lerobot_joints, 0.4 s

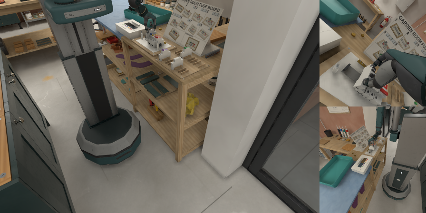R joints -91 53 120 -30 1, 35 485 964, -1 0 -100, -1 100 0, 25, tips 15 19 124, 15 73 125, 6 45 63. Torso joints 861. Base. Camera 1193 -215 1486, -61 40 -68, 57 82 -3
{"j1.pos": -91.1, "j2.pos": 52.7, "j3.pos": 120.5, "j4.pos": -30.2, "j5.pos": 0.9, "grip.pos": 26, "thumb_x.pos": 15.1, "thumb_y.pos": 18.8, "thumb_z.pos": 124.3, "index_x.pos": 14.9, "index_y.pos": 73.1, "index_z.pos": 125.5, "middle_x.pos": 6.1, "middle_y.pos": 45.2, "middle_z.pos": 62.9, "t1.pos": 861.1, "forward.pos": 0.0, "left.pos": 0.0, "turn_left.pos": 0.0}

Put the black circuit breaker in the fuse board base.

{"j1.pos": -90.9, "j2.pos": 57.8, "j3.pos": 117.7, "j4.pos": -32.6, "j5.pos": 0.9, "grip.pos": 10, "thumb_x.pos": 15.4, "thumb_y.pos": 35.8, "thumb_z.pos": 120.6, "index_x.pos": 17.1, "index_y.pos": 56.4, "index_z.pos": 121.7, "middle_x.pos": 6.1, "middle_y.pos": 45.0, "middle_z.pos": 62.9, "t1.pos": 861.1, "forward.pos": -0.1, "left.pos": 0.0, "turn_left.pos": 0.0}
